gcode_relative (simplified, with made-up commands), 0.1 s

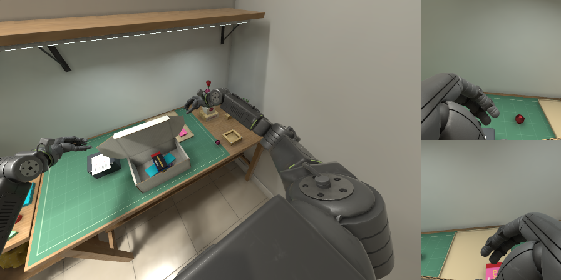R 684 -273 242, 23 70 -67, 95 -31 0, 26, tips 13 20 105, 20 58 106, 5 59 106, -8 33 55, -18 33 50. L 683 163 251, 26 -70 -67, -95 -31 -5, 26, tips 13 -20 104, 18 -59 105, 3 -59 105, -10 -60 103, -23 -61 92. Base. Head -33 47. Camera 121 -44 662, 57 -37 -73, -55 -84 0

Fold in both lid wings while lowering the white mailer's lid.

T1 G91 G1 X0.0 Y0.0 Z0.0 A0.0 B0.0 C0.0 S26.0
T2 G91 G1 X0.1 Y0.0 Z-0.5 A0.0 B0.0 C0.0 S26.2
